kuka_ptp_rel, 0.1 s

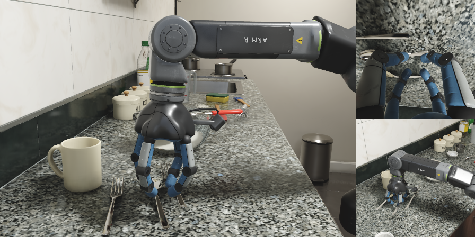R joints -86 56 -40 41 -145 -86 130, 226 632 956, -1 9 -100, -34 93 9, 37, tips 0 -30 146, 24 0 145, 0 24 145, -24 0 145. Camera -259 973 1218, 77 -60 -23, -61 -79 1

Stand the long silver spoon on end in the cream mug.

PTP_REL {A1 1.47, A2 2.52, A3 -0.61, A4 -4.83, A5 1.00, A6 -3.12, A7 0.72}
GRIP(27.4)
SET_thumb({thumb_x 0.0, thumb_y -10.3, thumb_z 3.8})
SET_index({index_x 19.1, index_y 0.0, index_z 7.1})
SET_middle({middle_x 0.0, middle_y 18.2, middle_z 7.1})
SET_ring({ring_x -18.1, ring_y 0.0, ring_z 7.1})
